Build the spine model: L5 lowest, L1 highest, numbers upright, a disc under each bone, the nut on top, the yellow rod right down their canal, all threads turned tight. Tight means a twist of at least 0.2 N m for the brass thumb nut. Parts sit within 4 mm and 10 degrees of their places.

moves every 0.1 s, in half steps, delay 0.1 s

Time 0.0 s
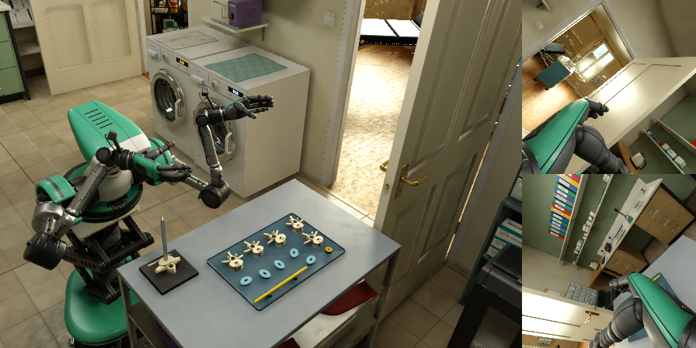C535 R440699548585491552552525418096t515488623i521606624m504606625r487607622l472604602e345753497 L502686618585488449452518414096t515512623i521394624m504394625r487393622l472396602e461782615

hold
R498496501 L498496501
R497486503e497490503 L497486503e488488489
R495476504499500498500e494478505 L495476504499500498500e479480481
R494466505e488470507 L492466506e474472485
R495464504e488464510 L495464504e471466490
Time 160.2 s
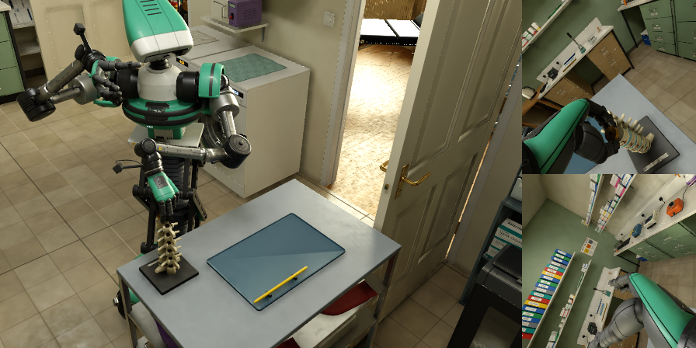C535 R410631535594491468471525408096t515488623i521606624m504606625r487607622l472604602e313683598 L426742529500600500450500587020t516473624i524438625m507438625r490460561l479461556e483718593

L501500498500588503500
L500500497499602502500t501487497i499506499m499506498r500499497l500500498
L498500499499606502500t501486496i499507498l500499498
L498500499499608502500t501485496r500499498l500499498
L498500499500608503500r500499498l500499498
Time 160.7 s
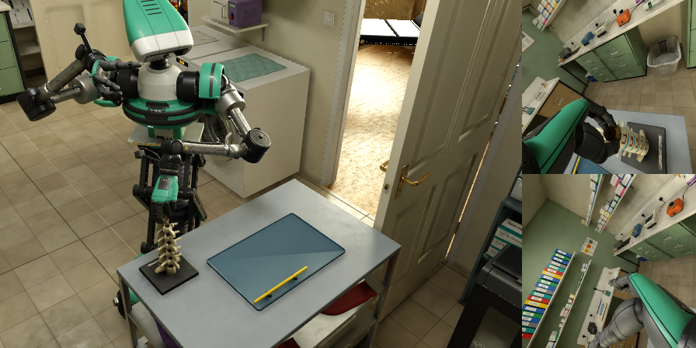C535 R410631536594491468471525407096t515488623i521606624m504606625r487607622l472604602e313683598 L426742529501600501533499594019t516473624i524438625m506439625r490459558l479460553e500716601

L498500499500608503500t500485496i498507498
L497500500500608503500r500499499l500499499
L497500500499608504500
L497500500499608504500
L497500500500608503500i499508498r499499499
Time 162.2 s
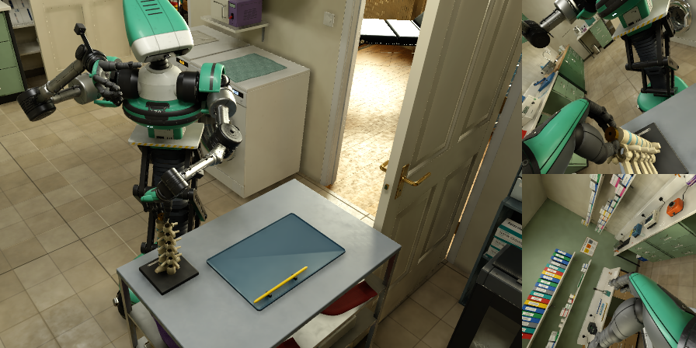C535 R410631535594491468471525408096t515488623i521606624m504606625r487607622l472604602e313683598 L425742530500600500576500435020t515473624i524438626m506439625r490458556l478459551e473704586

L497500500501448498500t500501500m500499500
L500500500501428498500t501501500i500498500m500498500
L503500500500412500500t501501500i500498500m500497500
L501498498500404500500t501502500i500497500m500497500
L500498500500400500500t500505500i500493500m500492500r500500503l500501502
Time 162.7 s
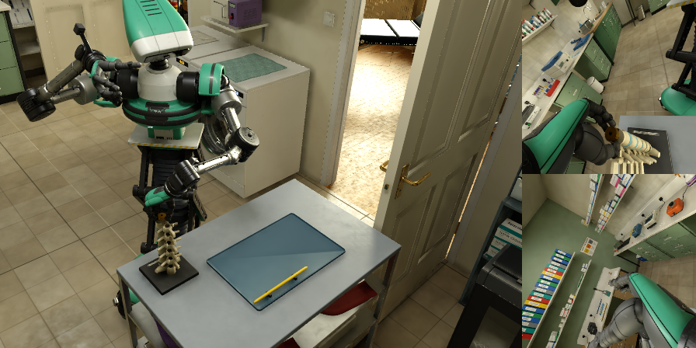C535 R410631535594491468471525407096t515488623i521606624m504606625r487607622l472604602e313684598 L425743529501600501600499504026t516477625i524435626m506436625r490458556l478459551e491712594

L500498500500400500500t500503500r500501503l501502505e568508545
L503498500499400502500t499500500r500502507l500501504
L503500500497400500500t500498500m501498500r500500504
L500502500500402500500r500500504l500500502
L501498498500402500500r500500502
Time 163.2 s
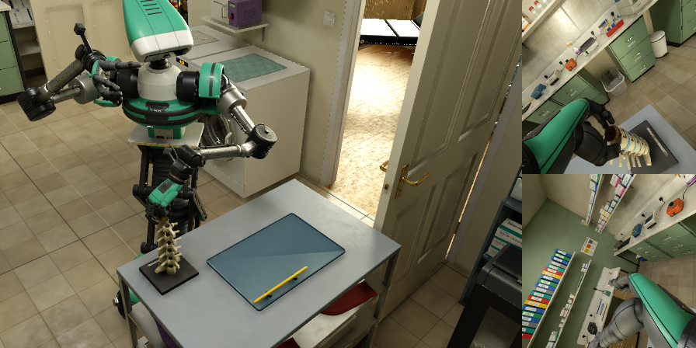C535 R410631535594491468471525408096t515488623i521606624m504606625r487607622l472604602e313683598 L426743529500600501563500578033t515477625i524429626m506429625r490459562l478460556e503713602

L501500498501400498500r500500502l501500502
L500500500500400497500r500500502
L502498501500400497500l501500502
L502498501500400497500
L502500501501400496500r500501501
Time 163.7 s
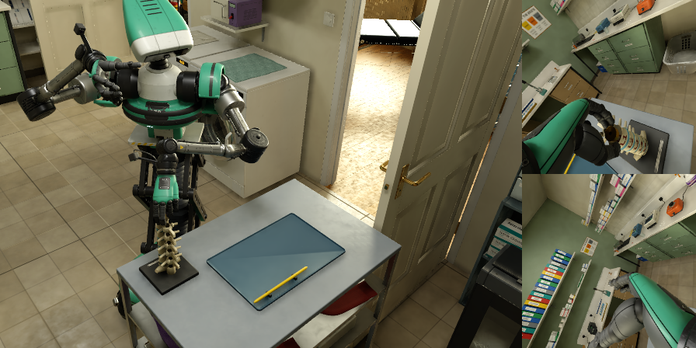C535 R410631535594491468471525408096t515488623i521606624m504606625r487607622l472604602e313683598 L426742529499600500466500594033t515477625i524429626m507429625r490459565l479460559e492716596

L500500503502406497500l500501501e419502465
L499498502502442497500
L500498500501480496500
L502498501501496498500
hold
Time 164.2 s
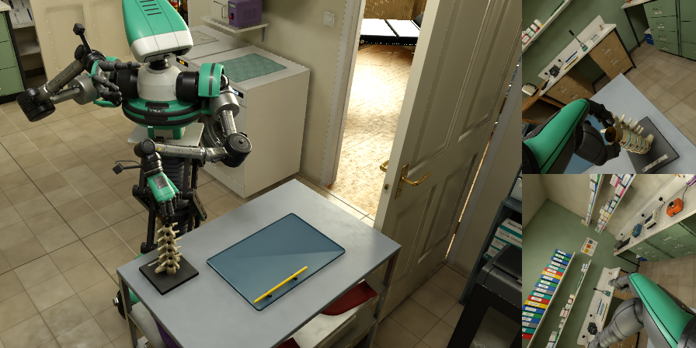C535 R410631535594491468471525408096t515488623i521606624m504606625r487607622l472604602e313683598 L426742529500600500435500576033t515477625i524429626m507429625r490460566l478461560e481717592

Lt500497500i500504500m500503500
Lt500494500i500506500m500505500
Li500506500m500505500
L500500500t500500499i500506500m500505500
Lt500501500i500506500m500505500
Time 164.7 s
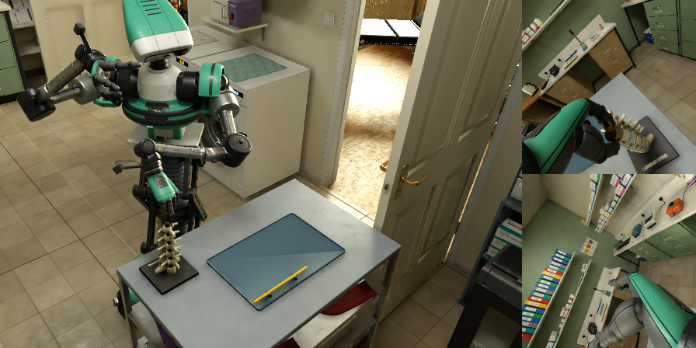C535 R410631535594491468471525408096t515488623i521606624m504606625r487607622l472604602e313683598 L426742530500600500435500576024t515474625i524436626m507435625r490460566l478461560e481717592

Li500504500m500505500
Li500500499m500505500
Lm500506500
Lt501493499i499505499m500502499l500500499
Lt501488497i499508498m499503497r500500497l501500497
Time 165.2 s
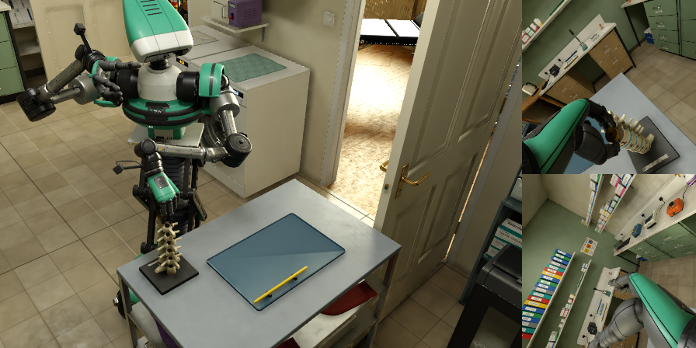C535 R410631535594491468471525408096t515488623i521606624m504606625r487607622l472604602e313683598 L426742529500600500435500576021t515475625i524438625m507439626r490460566l478461559e481717592

L499500502500504500500t501486497i499508499m499505497
L499500502500524500500t501489497m499505498r500500497l501499497
L500500500500548500500r500500497l501499497
L498500499499574502500m500504498
L498500499499596502500t501489497i498508497r500500497l500500498e578490532
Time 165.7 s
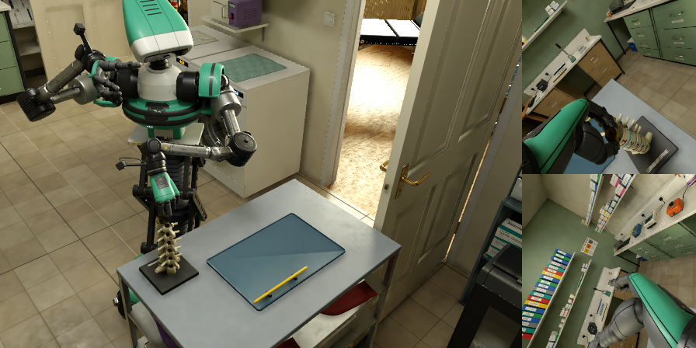C535 R410631535594491468471525407096t515488623i521606624m504606625r487607622l472604602e313683598 L426742529500600500474500597019t515474624i524439626m506439625r490460561l479460555e489716595

L500500500500606503500t500487497i498508497m500505498r500499497l500500498
L500500500500606503500t500486497i498509497l500500498
L497500500499606502500r500499497l500499498
L497500500499608502500
L499500502500608503500r500499498l500499499
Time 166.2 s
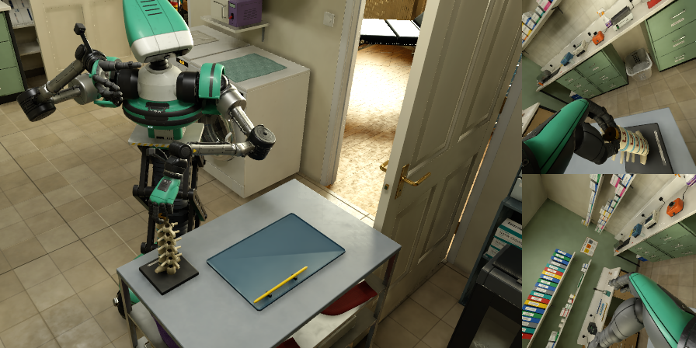C535 R410631535594491468471525408096t515488623i521606624m504606625r487607622l472604602e313684598 L425743529501600500568499573019t515473624i524439626m505439625r490459557l478459552e503713602

L500500500500606503500
L499500502500606503500
L499500502500608503500i499510497r499499499l500499499
L499500502500608503500
L498500503502608501500
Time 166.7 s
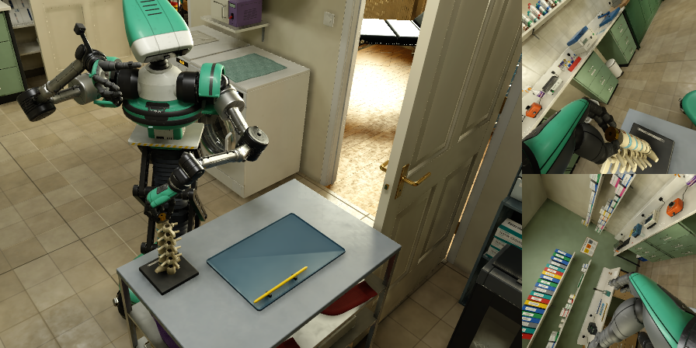C535 R410631535594491468471525408096t515488623i521606624m504606625r487607622l472604602e313684598 L425743530500600500600500492019t515473624i525439626m506439625r490458556l478458551e491711594

L498500503500608500500
L498500503500600500500
L498500503500562500500
L499500502500522500500
Lt499485496r500499500
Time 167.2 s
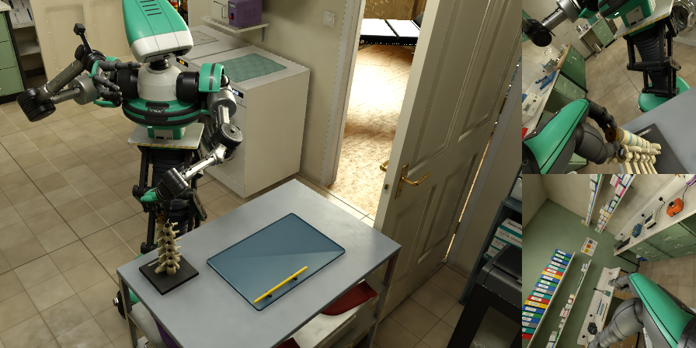C535 R410631535594491468471525408096t515488623i521606624m504606625r487607622l472604602e313684598 L425743530499600500572501431019t515474625i525440626m506440625r489458556l478458551e472703585

hold
L499500502500498497500t499489497i498507498m501503499
L499500502501488498500t500496499i499502499m500501499r500501500
L500500500500474500500t501500500i500499500m500499500e533508509
L500500500500450500500t501501500i500498500
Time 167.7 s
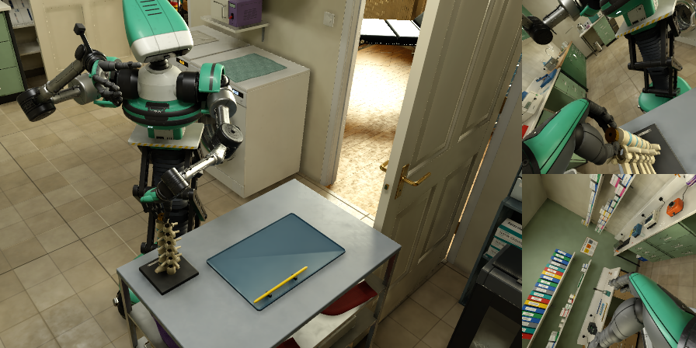C535 R410631535594491468471525408096t515488623i521606624m504606625r487607622l472604602e313683598 L425743530500600500578500438021t514475625i524439626m506439625r490458556l478458551e475704586

L501500498500426500500t501501500i500498500m500498500
L501500498500412500500t501502500i500498500m500497500
L501498498500404500500t501504500i500493500m500493500r500500501l500501501
L501498498500400500500i500492500m500492500r500501502
L503498500498400499500t500501500r500501506l501502505e568506543
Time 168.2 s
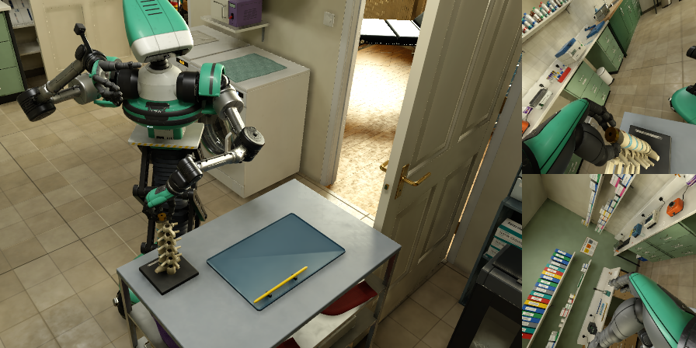C535 R410631535594491468471525407096t515488623i521606624m504606625r487607622l472604602e313683598 L425743529501600501599499514032t515479625i524432626m506432625r490458557l478459551e495712596

L503498500498400499500t500498500i499497500r500501504l501501504
L501500498499402502500l501501506
L501500498499402502500r500500502
L501498498500402500500l500501504
L501498498500400497500r500500502l500500502
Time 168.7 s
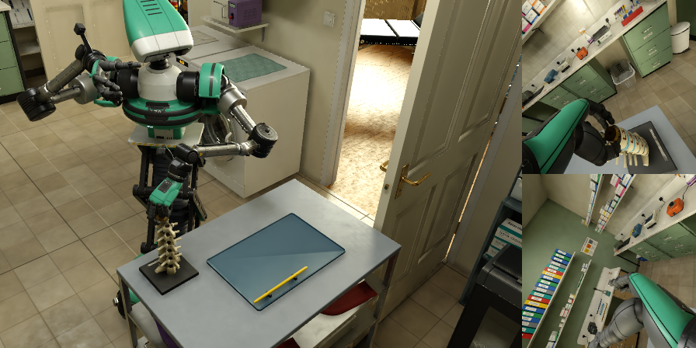C535 R410631535594491468471525407096t515488623i521606624m504606625r487607622l472604602e313683598 L426743529500600501548499588033t515478625i523429626m506429625r490459562l478461558e503712602

L500500500500400497500r500500502
L502500501500400497500r500500502
L502500501500400497500r500500502
L502498501500400497500e423504463
L502498501502408497500
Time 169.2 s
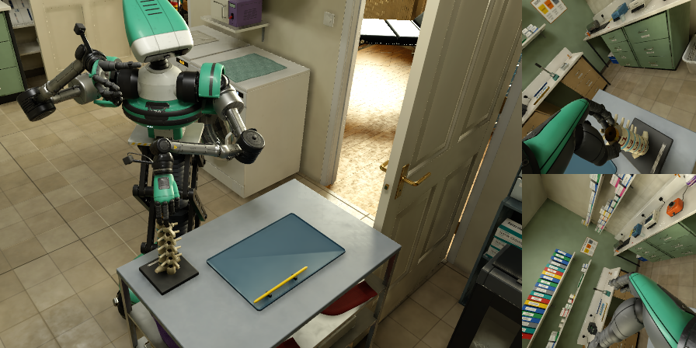C535 R410631535594491468471525408096t515488623i521606624m504606625r487607622l472604602e313683598 L426743529499600500457500590033t515478625i523429626m506429625r490459565l478461560e488715594

L502498501502442497500r500500501
hold
L500500503501496498500
hold
hold
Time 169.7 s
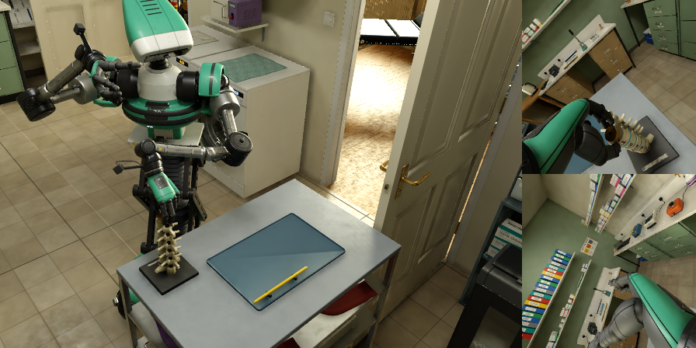C535 R410631535594491468471525408096t515488623i521606624m504606625r487607622l472604602e313683598 L426743530500600500435500576033t515478625i523429626m506429625r490459566l478461560e482716591

Lt500496500i500504500m500502501
Lt500494500i500506500m500504501
Li500507500m500505500
Lt500495500i500507500m500506500
Lt500500499i500507500m500506500
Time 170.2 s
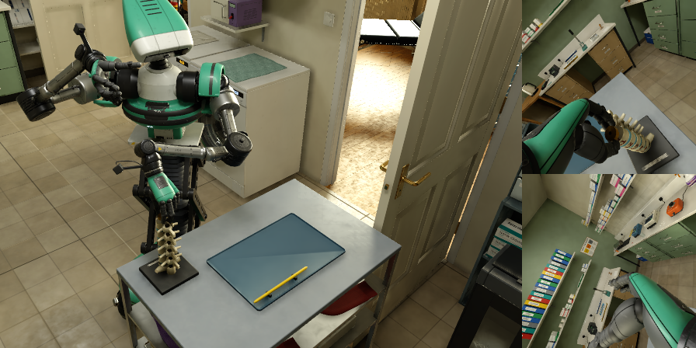C535 R410631535594491468471525408096t515488623i521606624m504606625r487607622l472604602e313683598 L426743530500600501436500576022t515473625i524436626m506436626r490459566l478461560e481716591

Li500502499m500505499
Lm501506500
Lt500499500m501506500
L500498500t500494499i499506499m500501499r500500499
Lt500489498i499508499m499503498r500500497l501500498
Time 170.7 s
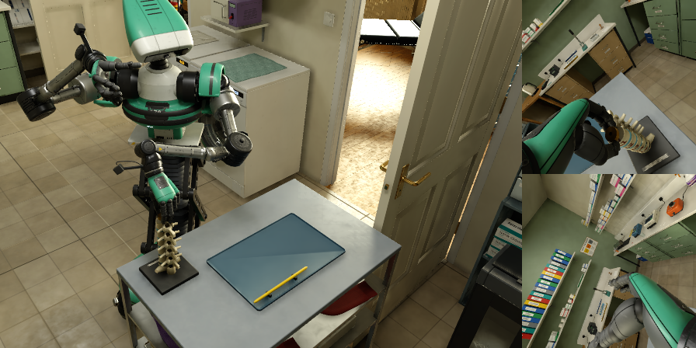C535 R410631535594491468471525408096t515488623i521606624m504606625r487607622l472604602e313683598 L427743529500600501436500576021t515475624i524438625m507440626r490459566l478461560e482715591

Lt501487497i499508498m499504497
Lt501489498i499507498m500504498r500500497l501500497
L499498502500504500500r500500497
L500498500500524500500l501500498
L500500500500548500500r500500497l500500498
